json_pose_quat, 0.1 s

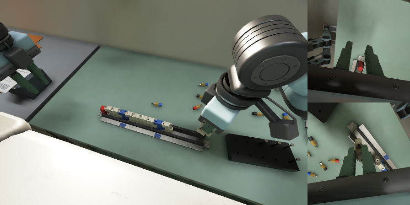R 376 -70 120, -1 0 -100, -89 46 1, 13. L 340 409 156, 0 0 -100, 100 -1 0, 26. Base. Head 17 54. Camera 190 22 432, 56 17 -81, 30 -95 0
{"right": {"position": [0.376, -0.070, 0.120], "rotation": [0.003, 0.521, -0.854, -0.001], "gripper": 0.013}, "left": {"position": [0.340, 0.409, 0.156], "rotation": [0.000, 0.710, 0.704, 0.001], "gripper": 0.026}, "base": [0.000, 0.000, 0.000], "head": [0.302, 0.949]}

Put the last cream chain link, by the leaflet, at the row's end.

{"right": {"position": [0.379, -0.028, 0.116], "rotation": [-0.003, 0.534, -0.846, -0.005], "gripper": 0.000}, "left": {"position": [0.340, 0.410, 0.156], "rotation": [0.001, 0.710, 0.704, 0.001]}, "head": [0.301, 0.947]}
